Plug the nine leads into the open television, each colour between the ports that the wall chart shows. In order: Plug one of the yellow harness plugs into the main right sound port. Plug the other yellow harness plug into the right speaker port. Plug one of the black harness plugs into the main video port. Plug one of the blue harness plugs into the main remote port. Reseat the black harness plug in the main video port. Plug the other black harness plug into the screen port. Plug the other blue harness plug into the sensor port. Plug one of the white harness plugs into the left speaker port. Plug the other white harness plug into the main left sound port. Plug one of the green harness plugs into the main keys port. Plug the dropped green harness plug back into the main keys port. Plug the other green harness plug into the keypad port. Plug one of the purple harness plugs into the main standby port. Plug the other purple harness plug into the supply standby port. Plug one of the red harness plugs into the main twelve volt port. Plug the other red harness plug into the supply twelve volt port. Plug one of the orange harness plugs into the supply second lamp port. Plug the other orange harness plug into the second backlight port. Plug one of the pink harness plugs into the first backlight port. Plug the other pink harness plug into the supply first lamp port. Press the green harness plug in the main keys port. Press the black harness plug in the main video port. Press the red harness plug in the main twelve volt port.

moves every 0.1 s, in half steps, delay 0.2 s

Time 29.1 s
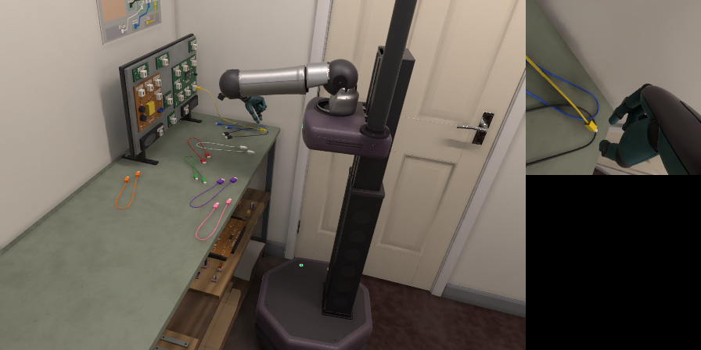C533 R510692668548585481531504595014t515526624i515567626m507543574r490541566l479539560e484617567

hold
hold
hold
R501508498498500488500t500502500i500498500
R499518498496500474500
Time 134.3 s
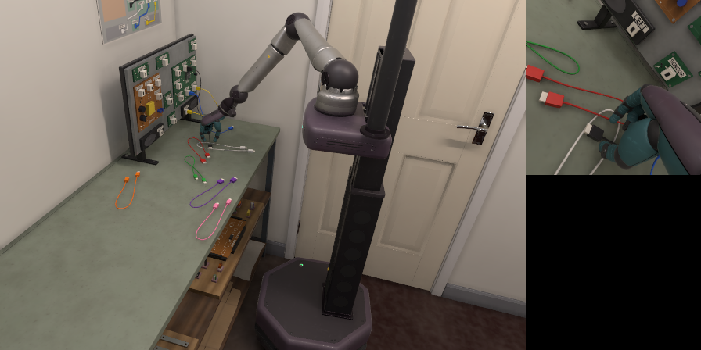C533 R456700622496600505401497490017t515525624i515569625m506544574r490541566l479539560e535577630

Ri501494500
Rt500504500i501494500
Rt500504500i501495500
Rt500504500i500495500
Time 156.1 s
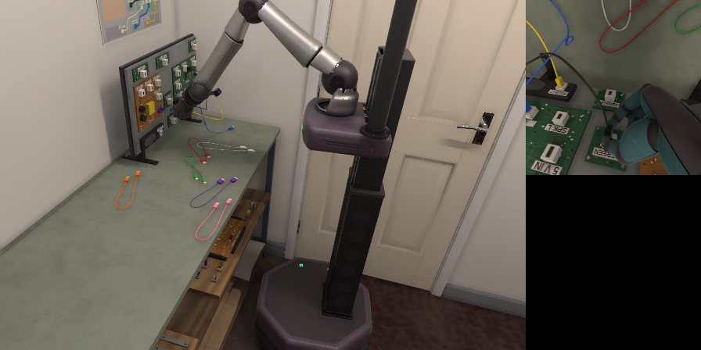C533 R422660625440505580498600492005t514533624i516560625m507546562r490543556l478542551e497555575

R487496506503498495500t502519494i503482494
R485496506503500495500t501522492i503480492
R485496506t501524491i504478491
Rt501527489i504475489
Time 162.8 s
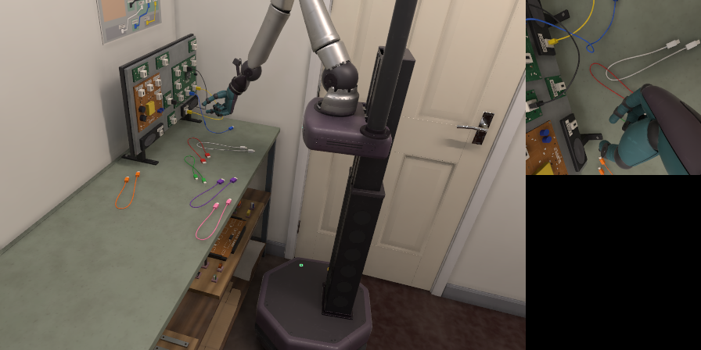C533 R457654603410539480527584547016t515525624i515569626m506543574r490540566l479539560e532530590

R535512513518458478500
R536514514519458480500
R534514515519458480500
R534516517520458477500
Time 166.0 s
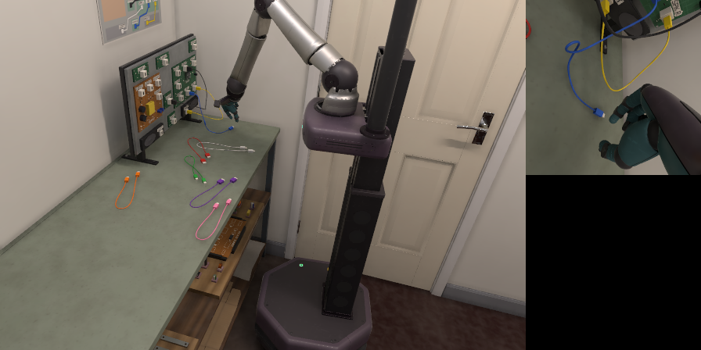C533 R478687655534590528432503574016t515525624i515569626m506543574r490540566l479539560e507559598

R484540553524476491500
R495534539517484495500
R501522525
R503508510
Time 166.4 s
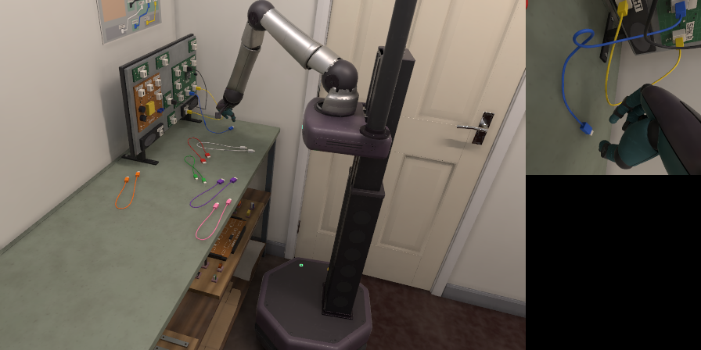C533 R474692666534581547421497562016t515525624i515569626m506543574r490540566l479539560e503569601

hold
R502498499500500500500
hold
R502498499
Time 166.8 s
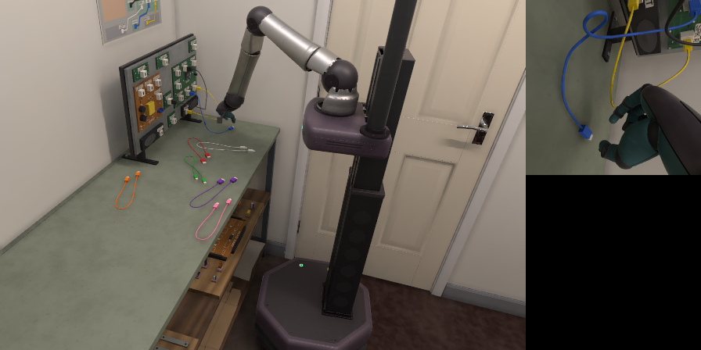C533 R474694668533580550420496560016t515525624i515569626m506543574r490540566l479539560e503571602

R501502498502500499500i500498499
R501514496512502492500t500504500i500494499m500500499r500500499l500500499
R500530492524504482500t500499500i500499500m500501500r500501500l500499500
R497544489534504475500t500503499i500496499m500500499r500500499l500500499
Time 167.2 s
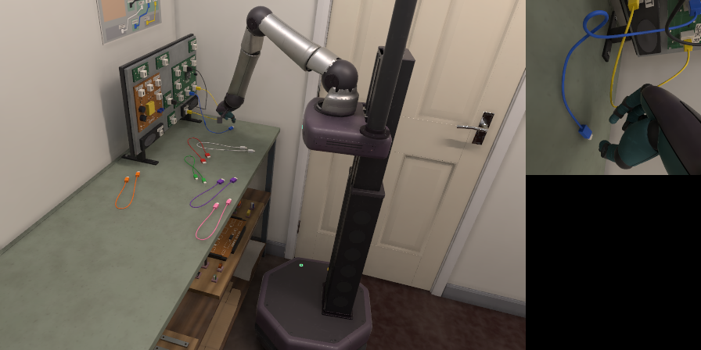C533 R474695668534579551420496560014t515526624i515567625m506543574r490540566l479539560e503571602

R497548489536506473500t500499500i500501500m500500501r500500501l500500501
R500544492527504479500
R503538495t500502501i500498501
R506526498t500503501
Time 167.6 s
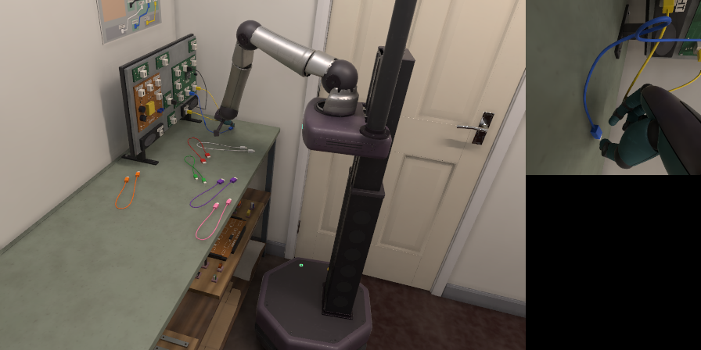C533 R474702667546563562421496561013t515527624i515566625m506543574r490540566l478539560e494585595

Rt500504500i500496500
R502506499t499505500i500494500
Rt500505500i500494500
Rt501505500
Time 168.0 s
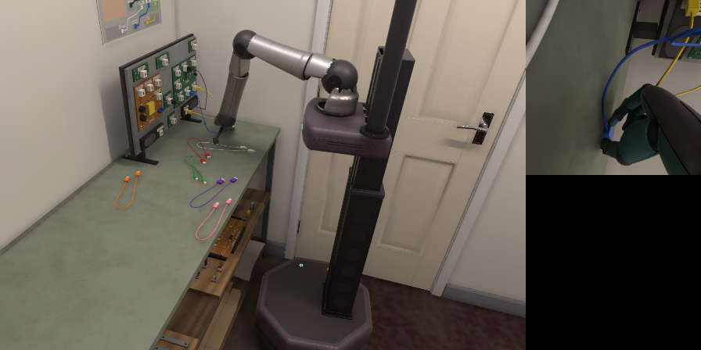C533 R474705667547561564421496562008t514530624i516562626m506543575r490540566l478539560e492589594

Rt502505500i501494500
Rt501502500i501493500
Rt502505499i501494498m500500499r500500499l501500499
R504494499t502512497i502488496m500500498r500500498l501500498
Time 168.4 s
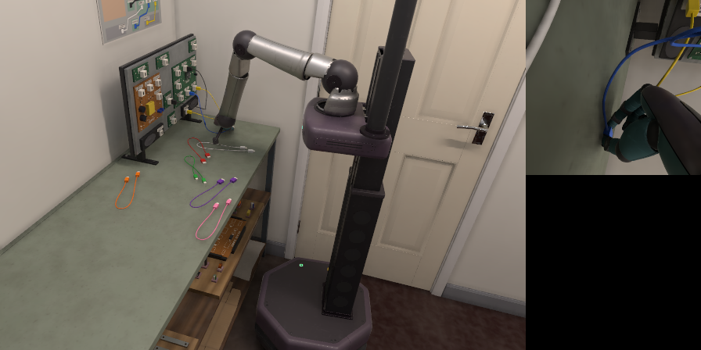C533 R474705667547561564421496561002t514533625i516558627m506543575r490540566l478539560e492589594

R504484499t502517495i503483494m500500497r500500497l501500497
R502470499m500500497r500500497
R502458499t502512497i502488496m500500497r500500497l501500497
R502466499t502509498i502491497m500500497r500500497
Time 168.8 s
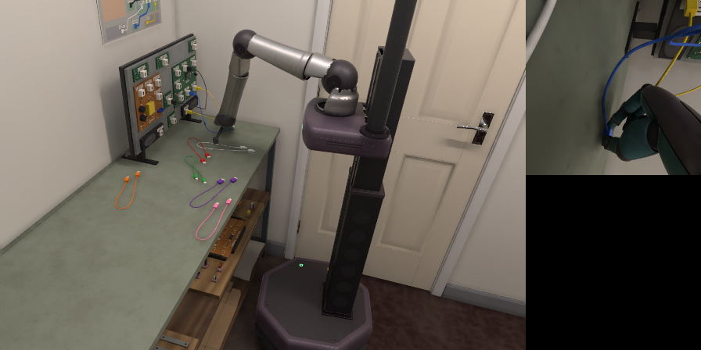C533 R474703667547561564421496561001t514534625i516557627m506543572r490540564l479539557e493587594

R502478499i501491497m500500497r500500497l500500498
Rm500500497l500500498
Rr500501498l500501499
hold
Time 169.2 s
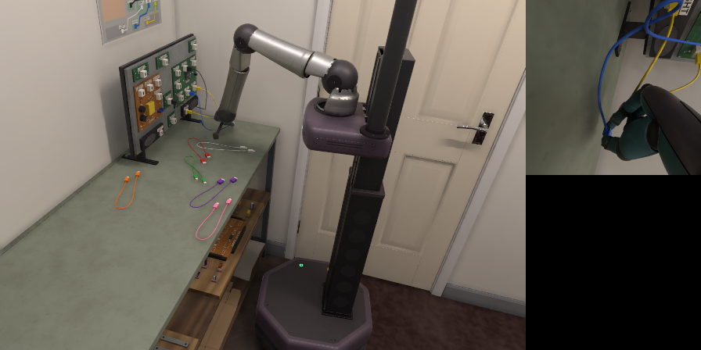C533 R474699667547561564421496561001t514533625i516557626m506543568r490540560l479539555e493584593

hold
R529496491t501514496i502487496m500501499r499501499l500501499
R557496483t502517495i503484495m500501498r499501498l500501498
R593494474i503484494m500500497
R605492469m500500497r500501498l500501498e511474507
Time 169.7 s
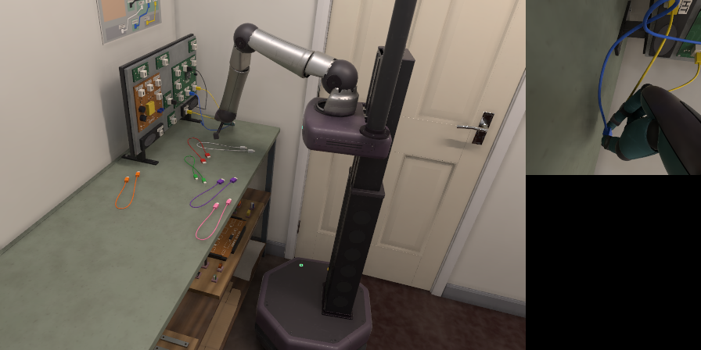C533 R477699666547561564421496561001t514534625i516557627m506544566r490541559l479541553e493582593

R586480460503496495500m500501498e505470494
R551470447503490489500t503518494i502483493e498468478
R521458431506482479500t503520493i503480492m500501499r500501499e488462453
R508452421508476472500t503516495i502484494l500500499
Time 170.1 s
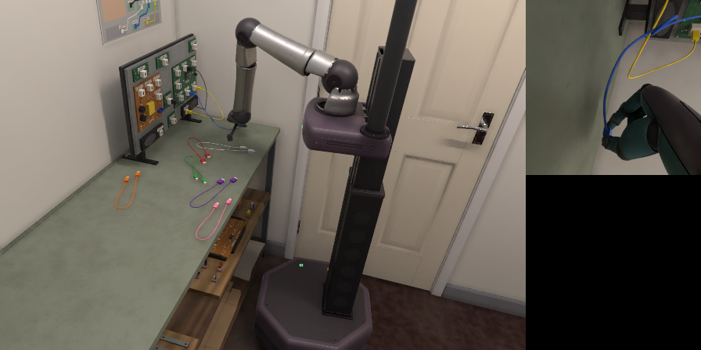C533 R491696660547559565420497560001t514534625i516556626m506545563r490542557l478542551e494578592

R502452416511472467500
R498456417511470466500t504517494i500483493
R493458421512470463500t505520493i504480492
R490462426510470464500t504518494i503482493
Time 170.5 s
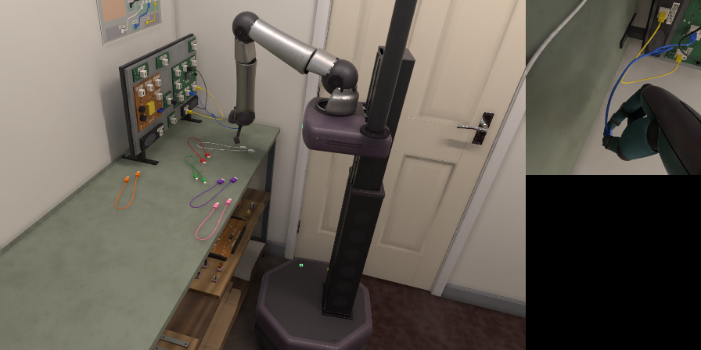C533 R491688647545548575412508548001t513534625i516557626m506545563r490543556l478542551e491571582

R488466431512470463500t503515495i498484494
R485468436511470466500t507513496i493484493
R482472439511470466500t509514496i500484494
R479474444511470466500
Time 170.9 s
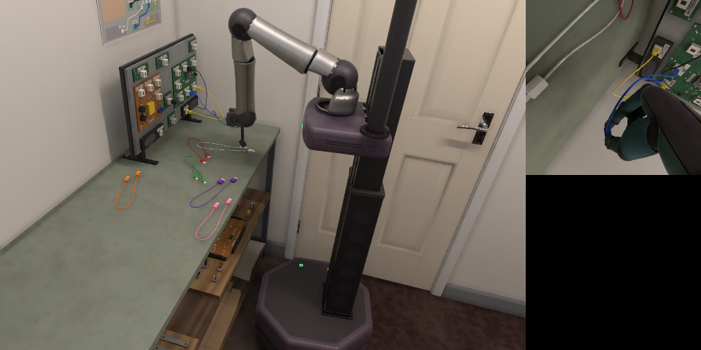C533 R489682636540535585409524533001t512535625i516557626m506545563r490543556l478542551e489568570

R476478449510468464500
R473480452512468463500t502516495i502484494
R470482457510468464500
R467486460511470466500
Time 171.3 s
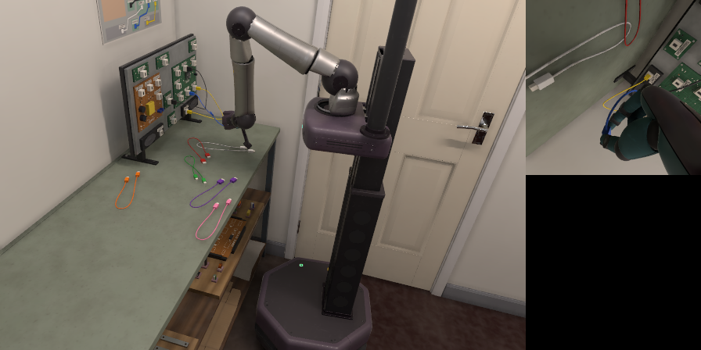C533 R484678628530522593411541519002t517534625i517557626m506545563r490543556l478542551e489565560

R467488466511470466500
R464492469511470466500
R461494474510468464500
R460496478510468464500
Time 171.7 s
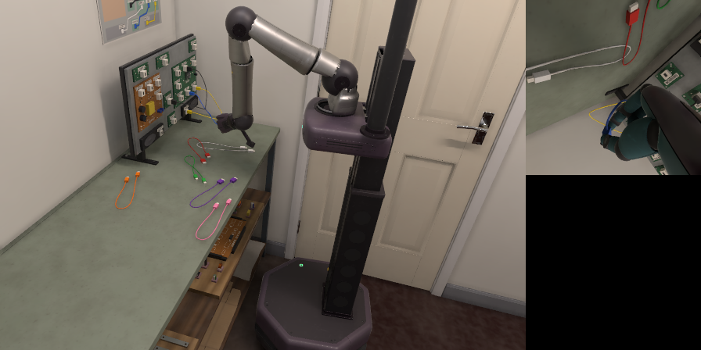C533 R478675622517512598418557507002t516534625i516557626m506545563r490543556l478542551e489564553

R457498483511468466500t500516495
R455502488511468466500
R454506493511468466500
R451506498511468466500t501517494i503482493
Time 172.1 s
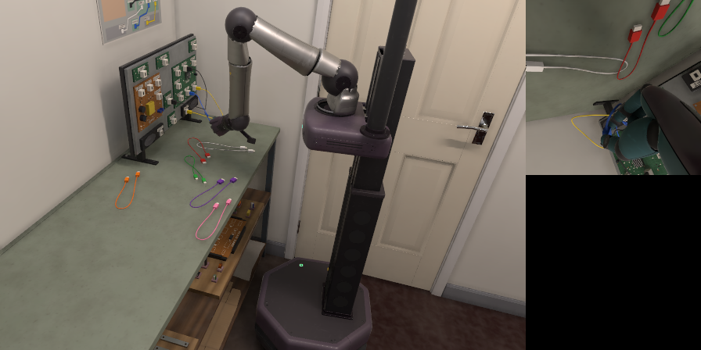C533 R470675619501504600431572497002t515534625i516557626m506545563r490543556l478542551e489564548

R448508501511468466500t502520493i503480492
R445510506510470464500t503523492i504477490
R445514510510470464500t504525491i505475489
R441516513510468464500t504527489i506472487
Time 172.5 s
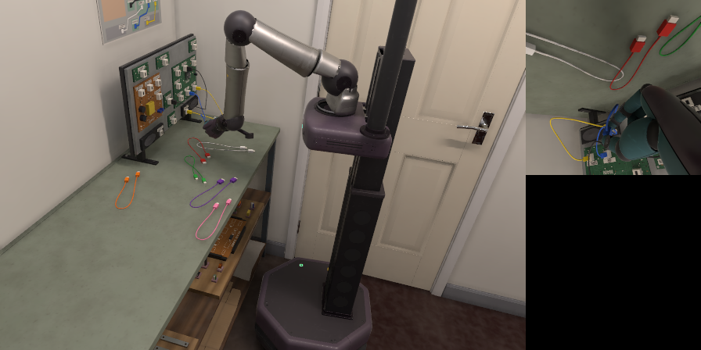C533 R461676618484500599448585491001t514534625i516556626m506545563r490543556l478542551e488566545

R439518518511468466500t504530487i505470485
R436520523511468466500
R432522531511468466500
R429524536510468464500
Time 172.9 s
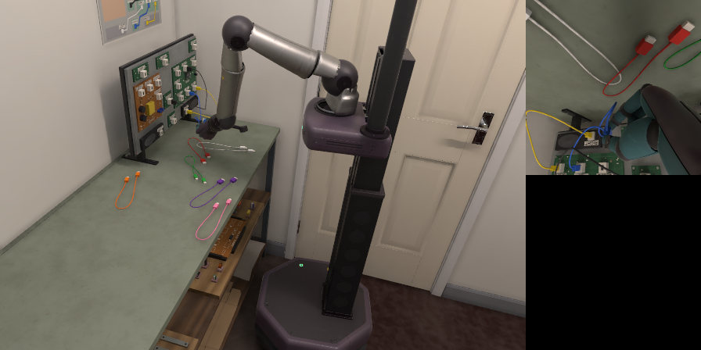C533 R450679621467499594468594490001t513535625i517556626m506545563r490543556l478542551e487570544

R423526542510470464500
R415526542509470466500t509528488
R414520532507478475500
R420510520504486484500
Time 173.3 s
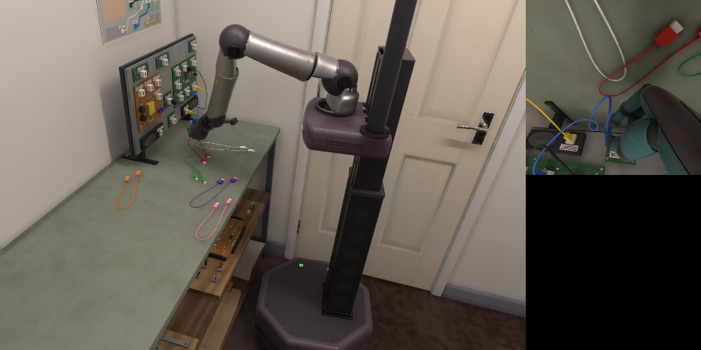C533 R437684627451502587489599492000t510536624i517556626m506545563r490543556l478542551e485578545

R444502508
R469498501499496498500
Rt510521492i503477490r500501499
Rt510514496i502484494
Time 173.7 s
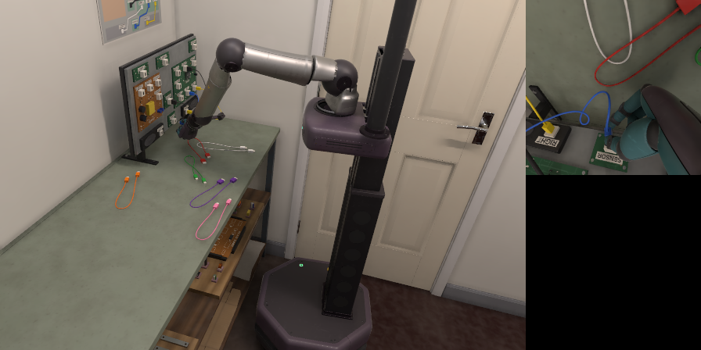C533 R426685629446504584496600493000t510536624i517556626m506545563r490543556l478542551e483585542

hold
hold
R503500503495498506500t503516495i501484494
R504500505489498514500
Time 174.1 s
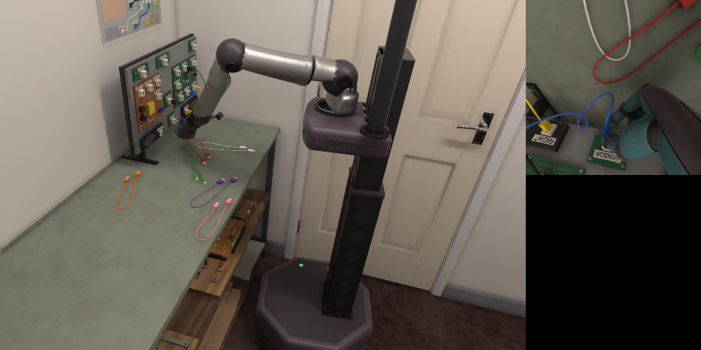C533 R426685629446504584496600493002t517534625i518556627m506545563r490543555l478542550e483585542

R502498506485498519500
R499496504483496522500
R499496502483496522500
R499498502485494519500
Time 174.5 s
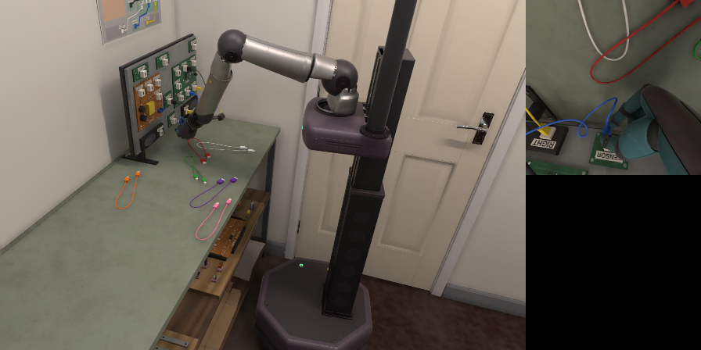C533 R426685630444505583488598486002t517534625i516556626m506545563r490543555l478542550e484578555

R499498502489496514500
R501498502494498508500t501517495i503483494
Rt501516495i503484494
hold
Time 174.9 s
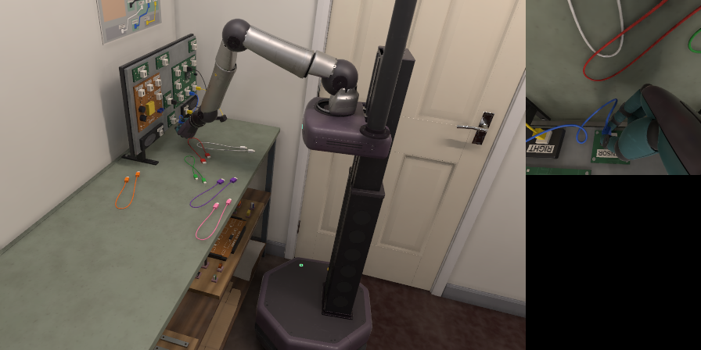C533 R425685630442505582480596480002t516534625i516556626m506545563r490544555l478542550e486575566

Rt501516495
hold
R502498501501500498500
R502500499507498489500
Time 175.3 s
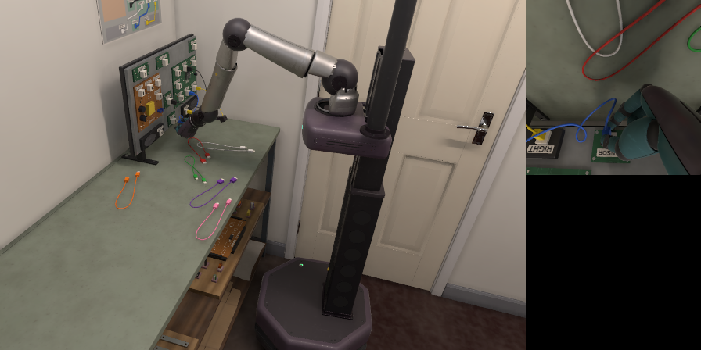C533 R425685630442505581480596479002t515534625i517556626m506545563r490544555l478542550e486575566

R502500499515498481500
R501500498519498473500e481542395
R501498498523500472500i502483494
R499498498522500470500t502519493i503481492
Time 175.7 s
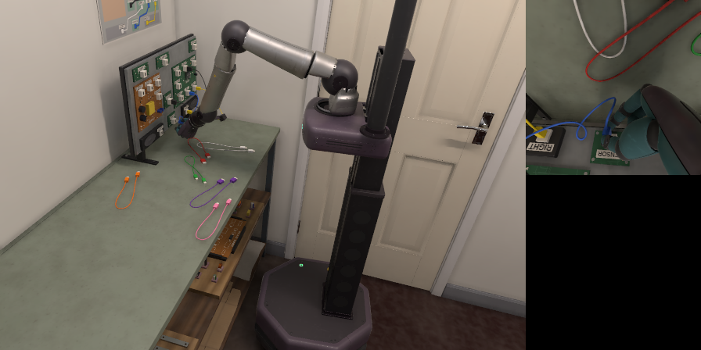C533 R426685630442505581488598485002t515534625i517556626m506545563r490544555l478542550e485577558

R499496498522500475500t502522492i503478490
R497494497t503524491i504475489
Rt505525491i501475488
R500496500501500498500t507517495i499483493
